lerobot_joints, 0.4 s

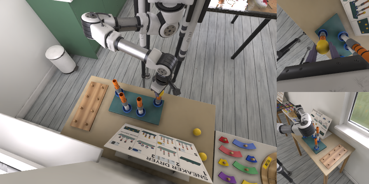R joints 67 103 -82 138 -76 86 12, 555 20 213, 0 0 -100, 86 -50 0, 38. Torso joints 671. Base. Camera 853 -4 815, -41 -13 -90, -19 98 -6
{"j1.pos": 67.5, "j2.pos": 102.7, "j3.pos": -82.1, "j4.pos": 138.4, "j5.pos": -75.9, "j6.pos": 85.7, "j7.pos": 11.5, "grip.pos": 35, "t1.pos": 670.5, "forward.pos": 0.0, "left.pos": 0.0, "turn_left.pos": 0.0}

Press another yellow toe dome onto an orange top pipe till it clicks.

{"j1.pos": 67.5, "j2.pos": 102.7, "j3.pos": -82.0, "j4.pos": 138.5, "j5.pos": -75.9, "j6.pos": 85.7, "j7.pos": 11.6, "grip.pos": 56, "t1.pos": 670.3, "forward.pos": 0.0, "left.pos": 0.0, "turn_left.pos": 0.0}
